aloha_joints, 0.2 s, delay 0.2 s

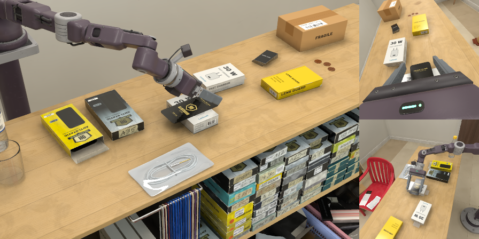R joints -12 86 80 26 -35 62 -64, 662 390 70, -1 77 -64, 100 0 -1, 86. Camera 1616 -320 867, -67 43 -60, 55 84 -1
[-0.207, 1.493, 1.397, 0.449, -0.614, 1.090, -1.120, 0.78]

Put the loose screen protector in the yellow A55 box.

[-0.266, 1.559, 1.471, 0.332, -0.683, 1.117, -1.185, 0.78]
